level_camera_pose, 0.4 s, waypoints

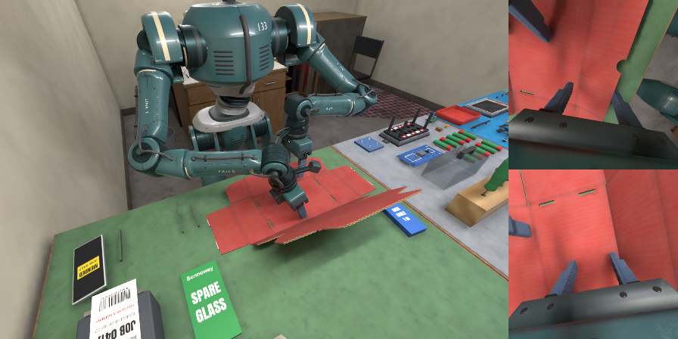R 116 510 442, 35 92 17, 44 0 -90, 60. L 126 488 592, 3 100 -6, -42 7 90, 71. Base. Camera 1330, -1 64 77, 100 1 0
R529628360535592517544500410060 L532622398503600494458507590071 B500500500

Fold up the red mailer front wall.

R529631361534592517544500410060 L535614390503600492457509590069 B501501500
